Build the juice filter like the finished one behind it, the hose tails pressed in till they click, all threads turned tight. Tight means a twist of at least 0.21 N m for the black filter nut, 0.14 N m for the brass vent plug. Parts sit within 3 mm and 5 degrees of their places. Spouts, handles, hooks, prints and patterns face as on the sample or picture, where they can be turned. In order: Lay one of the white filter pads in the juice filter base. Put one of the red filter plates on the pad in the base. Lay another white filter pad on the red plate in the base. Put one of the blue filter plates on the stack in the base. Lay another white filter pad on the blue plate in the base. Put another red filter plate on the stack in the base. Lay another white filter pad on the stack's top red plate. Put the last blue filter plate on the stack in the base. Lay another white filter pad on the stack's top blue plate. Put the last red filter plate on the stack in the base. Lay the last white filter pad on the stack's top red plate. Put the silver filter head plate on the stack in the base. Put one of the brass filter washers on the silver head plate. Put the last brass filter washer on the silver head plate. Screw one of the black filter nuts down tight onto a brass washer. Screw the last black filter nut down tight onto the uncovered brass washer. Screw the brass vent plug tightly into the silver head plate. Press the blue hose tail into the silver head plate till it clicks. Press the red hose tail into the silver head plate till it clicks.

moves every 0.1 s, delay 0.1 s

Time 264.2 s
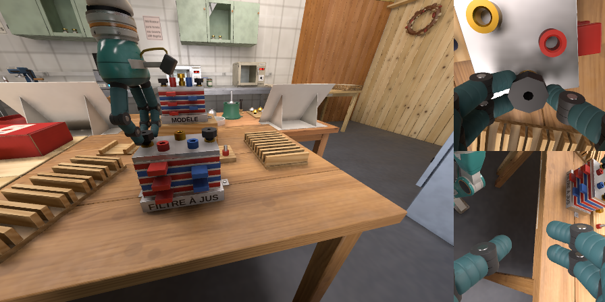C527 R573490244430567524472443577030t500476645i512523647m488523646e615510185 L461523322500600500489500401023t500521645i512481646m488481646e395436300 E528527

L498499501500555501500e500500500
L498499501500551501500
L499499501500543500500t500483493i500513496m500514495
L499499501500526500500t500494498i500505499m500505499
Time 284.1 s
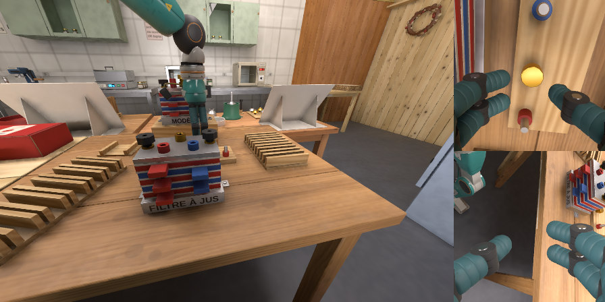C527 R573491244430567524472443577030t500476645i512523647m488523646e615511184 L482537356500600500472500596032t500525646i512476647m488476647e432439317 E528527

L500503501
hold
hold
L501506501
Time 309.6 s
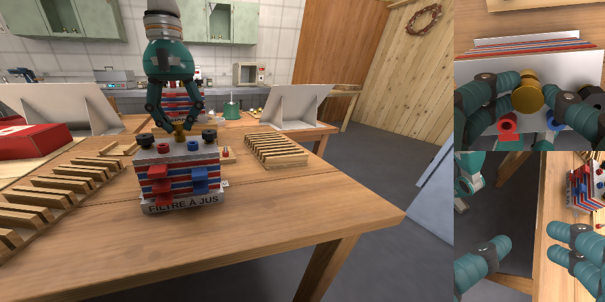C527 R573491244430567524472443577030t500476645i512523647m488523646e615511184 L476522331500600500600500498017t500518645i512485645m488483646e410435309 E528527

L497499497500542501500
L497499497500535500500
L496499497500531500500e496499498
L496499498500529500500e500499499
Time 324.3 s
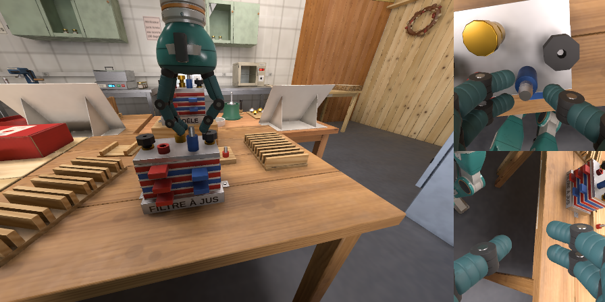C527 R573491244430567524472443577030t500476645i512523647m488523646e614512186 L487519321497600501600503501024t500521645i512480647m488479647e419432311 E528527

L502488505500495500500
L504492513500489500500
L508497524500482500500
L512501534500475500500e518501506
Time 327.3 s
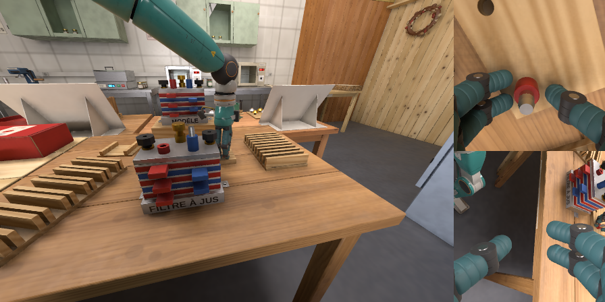C527 R573491244430567524472443577030t500476645i512523647m488523646e614512186 L501554361500600500527500596027t500522645i512478647m488478647e449458320 E528527

Li500506500m500506500
Lt500495500i500506500m500506500
Lt500494500i500506500m500506500
Lt500494498i500504499m500504499
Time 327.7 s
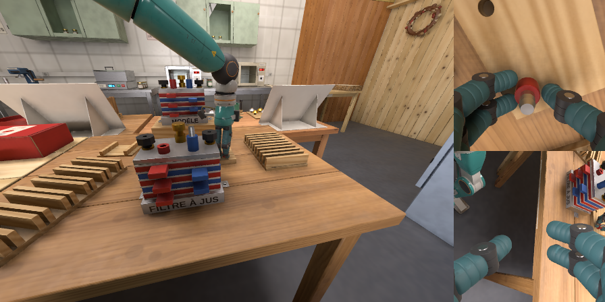C527 R573491244430567524472443577030t500476645i512523647m488523646e614512186 L501554361499600500527500596020t500519646i512482647m488483647e450458320 E528527

Lt500485493i500511495m500512495
Lt500477488i500517492m500519491
Lt500483492i500512495m500516493
Lt500486494i500509496m500514494
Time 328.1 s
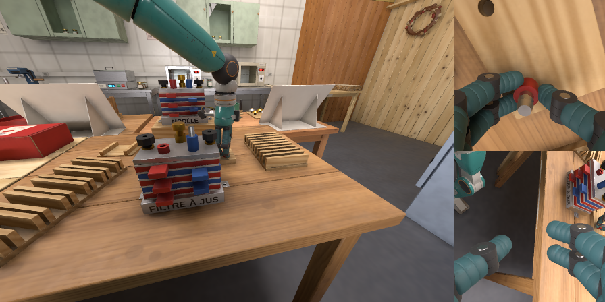C527 R573491244430567524472443577030t500476645i512523647m488523646e614512186 L501554361499600500527500596011t500514645i512487646m488485647e450458320 E528527

Li500510496
Lt500485493
L500499500
L500493500
L500485500e499488499
L500478499500499500500
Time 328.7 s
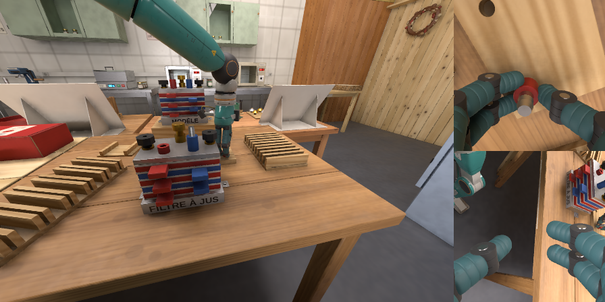C527 R573491244430567524472443577030t500476645i512523647m488523646e614512186 L501553361499600500527500596011t500514645i512487645m488485647e449458320 E528527

L500473499500497500500
L498466497500495500500
L496458494500493500500
L493454488499492500500m500515493
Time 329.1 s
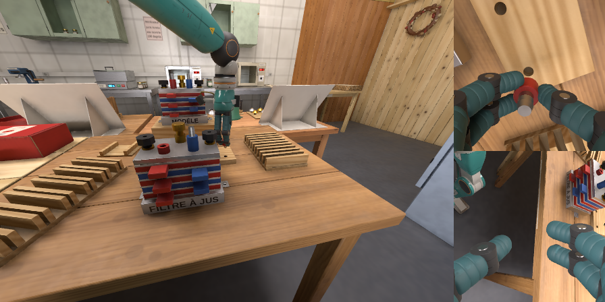C527 R573491244430567524472443577030t500476645i512523647m488523646e614512186 L501541361499600500523500597011t500514645i512487645m488485647e447450320 E528527

L489455483499491500500
L485458477500491500500
L481463472500491500500t500484493
L478469466499491500500m500516494e467471484
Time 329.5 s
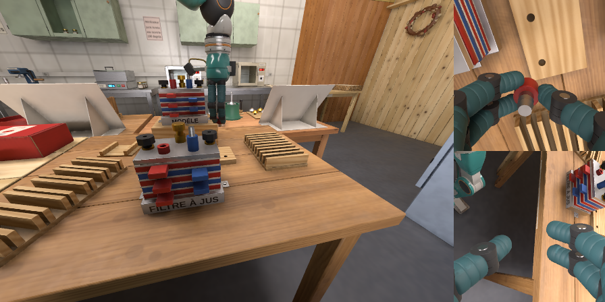C527 R573491244430567524472443577030t500476645i512523647m488523646e614512186 L497522354500600501510499600011t500514645i512487645m488485646e437436316 E528527

L475475463499491500500t500481491i500513495m500518492
L474481460499491500500t500479489i500515494m500520491
L472488458499491500500t500476488i500516493m500522490
L472495458499491500500t500477488
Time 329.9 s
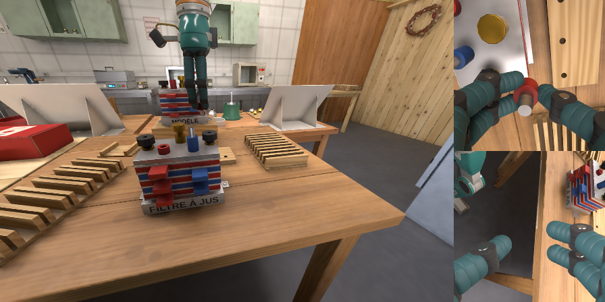C527 R573492244430567524472443577030t500476645i512523647m488523646e614512186 L486511339500600501496499600010t500514644i512488645m488485646e422426309 E528527

L472502459499491501500
L475511463499492501500t500480490i500514494m500520491
L480517469499493500500t500482491i500512495m500518492e480503492
L487519480499494500500t500485493i500510496m500516493
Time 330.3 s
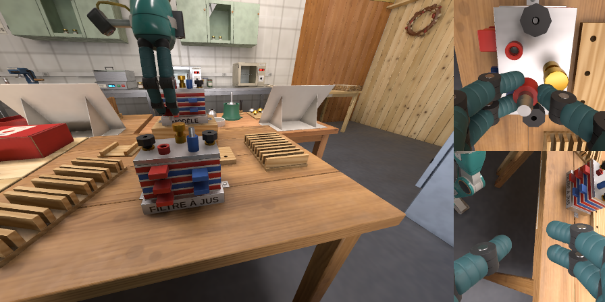C527 R573491244430567524472443577030t500476645i512523647m488523646e614512186 L475511322500600501483499599010t500514644i512488645m488485646e407425302 E528527

L493516490500496500500
L497510496e497508503
L499504499500499500500e497508503
hold
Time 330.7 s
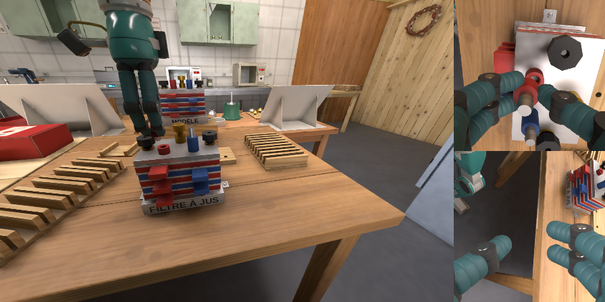C527 R573492244430567524472443577030t500476645i512523647m488523646e614512186 L471517316500600500477500597010t500514644i512488645m488485646e403427301 E528527

hold
hold
hold
hold
L501501502499500500500
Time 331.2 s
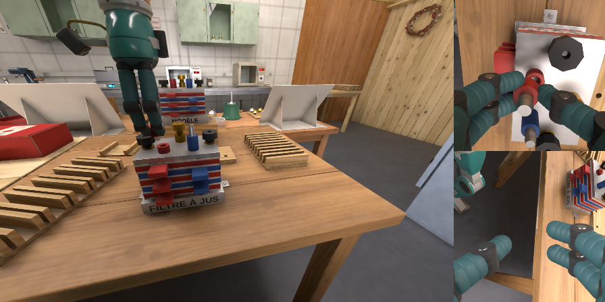C527 R573491244430567524472443577030t500476645i512523647m488523646e614512186 L471517316500600500477500597010t500514644i512488645m488485646e403428302 E528527

L501503503
L501504504498500499500
L501503505
L501503504498500499500
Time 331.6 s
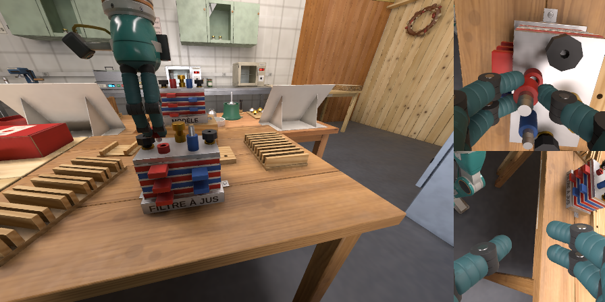C527 R573491244430567524472443577030t500476645i512523647m488523646e614512186 L471518317500600499477501597010t500514644i512488645m488485646e403429302 E528527

L501504503498500499500
L501505503
L501505502
L500505500
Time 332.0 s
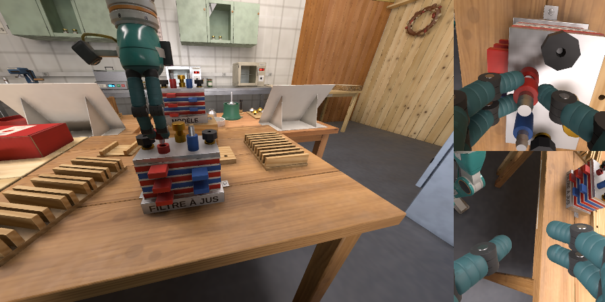C527 R573491244430567524472443577030t500476645i512523647m488523646e614512186 L471520318502600496477504597010t500514644i512488645m488485646e404430303 E528527

L499506500
L500506500
L500505500
hold
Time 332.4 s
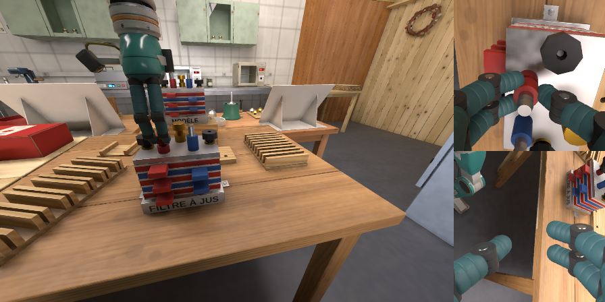C527 R573491244430567524472443577030t500476645i512523647m488523646e614512186 L471522319501600496477504597010t500514644i512488645m488485646e405430304 E528527

hold
hold
L500501500
L500503500t500484493m500517492
L500504500
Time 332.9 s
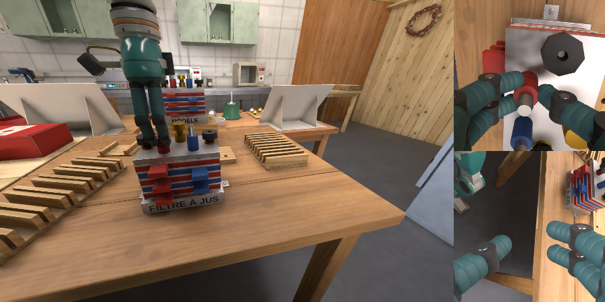C527 R573491244430567524472443577030t500476645i512523647m488523646e614512186 L471523318502600496477504597010t500514644i512488645m488485646e405431304 E528527

L500505500t500483492i500511496m500518492
L500507500t500480490i500513495m500520491
L500508500t500477488i500516493m500523489
L500510500t500475487i500517493m500524489
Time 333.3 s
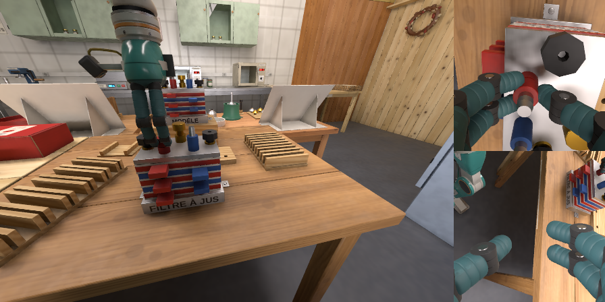C526 R573491244430567524472443577030t500476645i512523647m488523646e614512186 L471524319502600497477504597010t500514644i512488645m488485646e405431305 E528527

L500511500t500474485i500519491m500522490
L500511501t500473485i500520491m500523490
hold
Lt500472484i500522490m500525489
Lt500471483i500522489
Lm500526488
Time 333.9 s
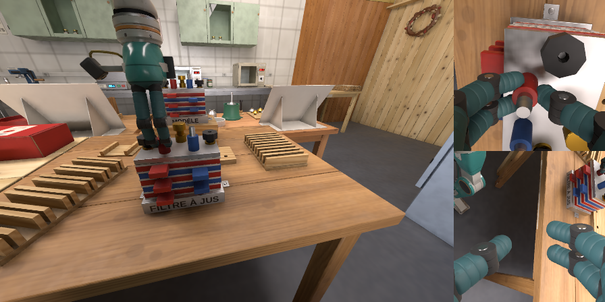C526 R573491244430567524472443577030t500476645i512523647m488523646e614512186 L471524319502600496477504597009t500513643i512488645m488485645e405431305 E528527

L500509500
L500507500t500471482i500523489
L500504500t500470482
L500501500i500524489
L500499500
L500497500
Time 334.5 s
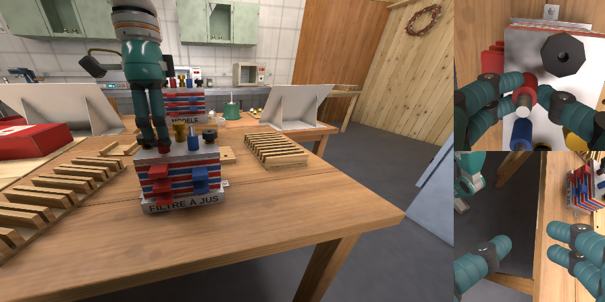C526 R573491244430567524472443577030t500476645i512523647m488523646e614512186 L471524319502600496477504597009t500513643i512488645m488485646e405431305 E528527

L501496500t500472484i500522490m500525489
Li500521490
Li500522489m500525488
Lt500473484i500521489
L500497500t500474485i500520490m500523489
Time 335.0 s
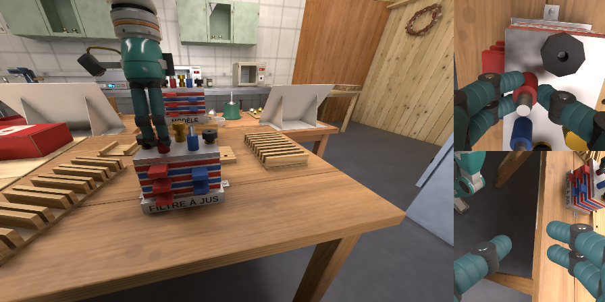C527 R573491244430567524472443577030t500476645i512523647m488523646e614512186 L471523318502600496477504597010t500513644i512488645m488485646e405431304 E528527

L500500500
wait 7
L500498500t500481491i500514494m500517493
L500497500500501500500t500494498i500504499m500505499
L500496500t500501500i500499500m500499500
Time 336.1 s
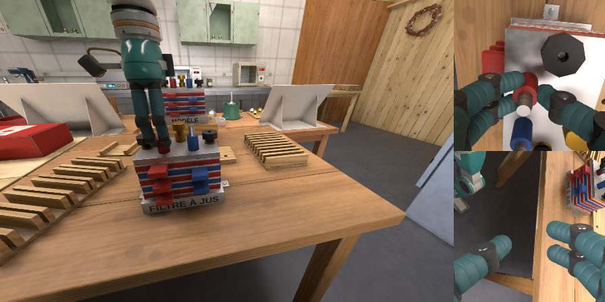C527 R573491244430567524472443577030t500476645i512523647m488523646e614512186 L471524318502600496477504597010t500513644i512488645m488485646e405431304 E528527

L500496500500501500500t500502500i500498500m500498500
L500495500500501500500t500503499i500497499m500497499
L500494500t500503499i500497499m500497499
L500489500
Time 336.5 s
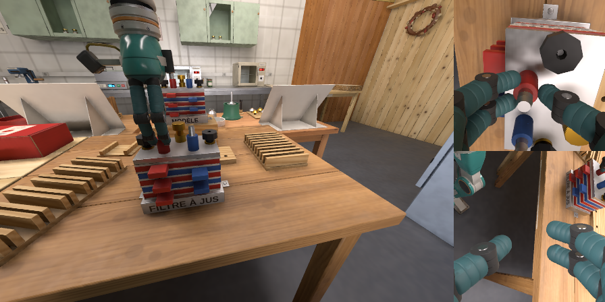C527 R573491244430567524472443577030t500476645i512523647m488523646e614512186 L471522319502600496478504597016t500516644i512484646m488482647e404431304 E528527

L500483500t500504500i500495500m500497500
L500477499t500513501i500487501m500489500
L499474499t500521501i500479501m500481500
L497473498t500526501i500474501m500475500
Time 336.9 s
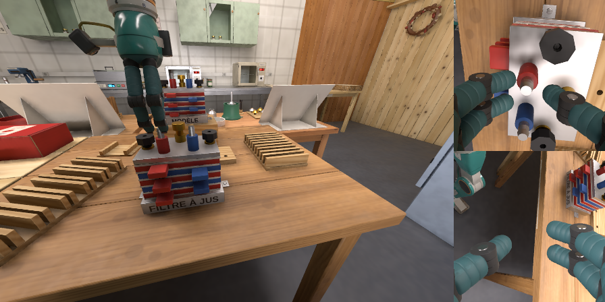C527 R573491244430567524472443577030t500476645i512523647m488523646e614512186 L471515319502600496478504597027t500522644i512478646m488477646e402429302 E528527

L495474496500501500500
L491478492t500511500m500489500
L486482489
L482485486t500502500
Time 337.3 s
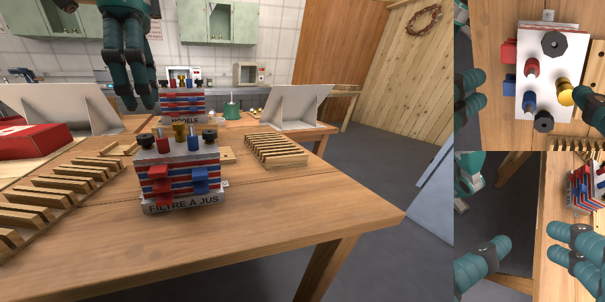C527 R573491244430567524472443577030t500476645i512523647m488523646e614512186 L470505317502600496479504598074t500546645i512455647m488455647e398428298 E528527

L481487485i500499500
L481488485
L480488485
L480489484
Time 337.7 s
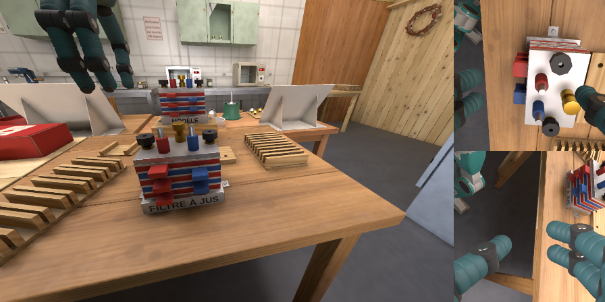C527 R573491244430567524472443577030t500476645i512523647m488523646e614512186 L461498311502600497479504598079t500549645i512453647m488453647e388431291 E528527

L481489485
L484490488
L488492490
L494496494
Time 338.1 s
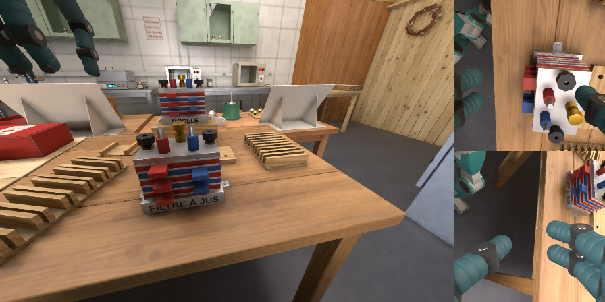C527 R573491244430567524472443577030t500476645i512523647m488523646e614512186 L453493305502600497478504598079t500549645i512453647m488453647e380435284 E528527

L498499498
hold
hold
hold
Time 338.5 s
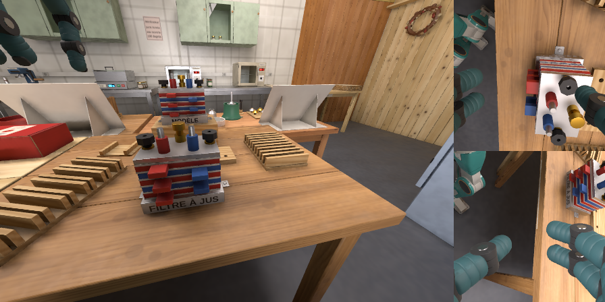C527 R573491244430567524472443577030t500476645i512523647m488523646e614512186 L451492303502600496478504598079t500549645i512453647m488453647e379437283 E528527

hold
hold
hold
hold
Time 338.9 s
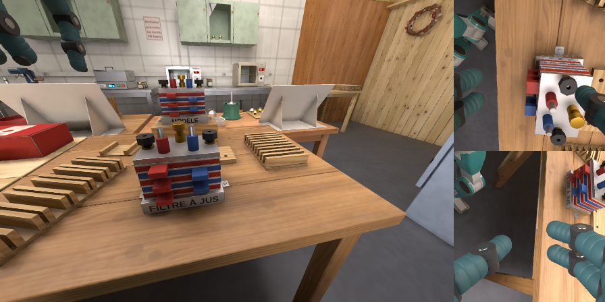C527 R573491244430567524472443577030t500476645i512523647m488523646e614512186 L452492303502600496478504598079t500549645i512453647m488453647e379436283 E528527

hold
hold
hold
hold
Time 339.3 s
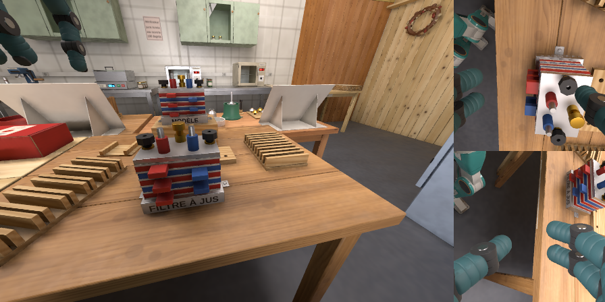C527 R573491244430567524472443577030t500476645i512523647m488523646e614512186 L452492303502600496478504598079t500549645i512453647m488453647e379436283 E528527

done
